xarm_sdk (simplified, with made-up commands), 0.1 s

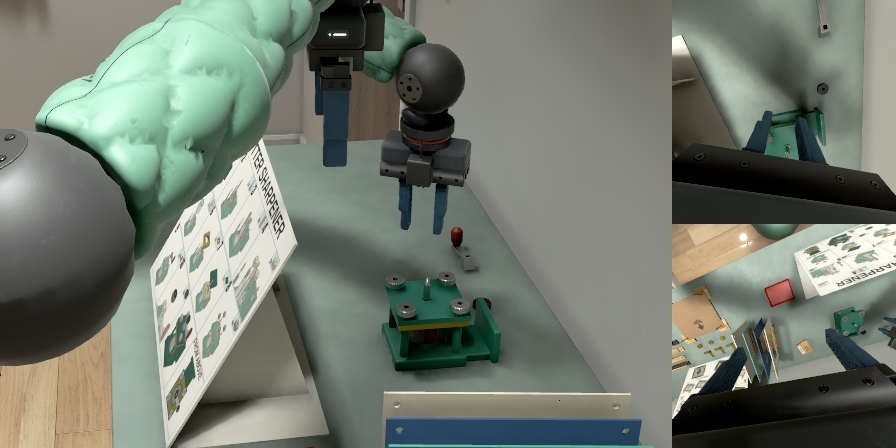R 722 -84 443, 0 0 -100, 0 100 0, 110. L 878 284 148, 2 5 -100, 94 -34 0, 33. Camera 647 -1041 845, 8 88 -46, 100 -7 2
right.set_servo_cartesian([721.8, -84.4, 442.9, -179.9, -0.1, 180.0])
right.set_gripper_position(850)
left.set_servo_cartesian([877.9, 284.0, 148.5, -180.0, -3.4, 70.0])
left.set_gripper_position(256)

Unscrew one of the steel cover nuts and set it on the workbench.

right.set_servo_cartesian([721.8, -84.3, 442.9, -179.9, -0.1, 180.0])
left.set_servo_cartesian([864.9, 265.7, 157.6, -179.7, -2.2, 40.4])
